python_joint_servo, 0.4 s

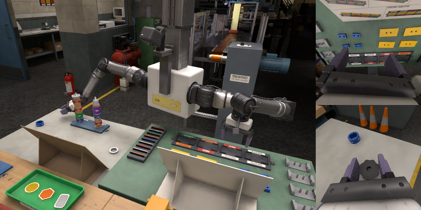R joints 40 99 -97 83 -49 -29 -13, 314 -817 69, 72 -54 -44, -60 -80 0, 48. L joints 94 106 -70 133 105 -108 29, 250 480 324, 0 0 -100, 0 -100 0, 94. Torso joints 307. Base. Camera 1082 669 865, -72 -53 -44, -60 80 2
right.servo_j([0.706, 1.719, -1.689, 1.457, -0.856, -0.504, -0.234])
right.gripper.move(0.048)
left.servo_j([1.636, 1.847, -1.228, 2.315, 1.838, -1.878, 0.507])
left.gripper.move(0.094)
torso.move(0.307)
base.move(0.000, 0.000, 0.000)

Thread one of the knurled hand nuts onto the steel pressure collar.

right.servo_j([0.698, 1.710, -1.829, 1.560, -0.885, -0.684, -0.203])
right.gripper.move(0.032)
left.servo_j([1.637, 1.844, -1.225, 2.314, 1.841, -1.881, 0.510])
torso.move(0.305)
